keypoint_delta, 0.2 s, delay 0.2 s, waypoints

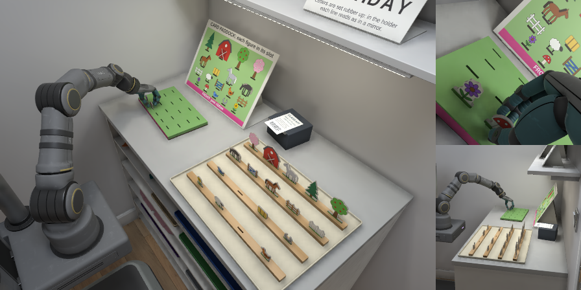R -282 733 1041, 8 100 5, 83 -9 55, 14, tips 13 26 105, 17 53 105, 3 53 105. Base. Camera 769, -1 68 73, 100 1 0

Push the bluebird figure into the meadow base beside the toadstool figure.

R500475500496500498504500502t500500500i500499500m500499500 B501501500
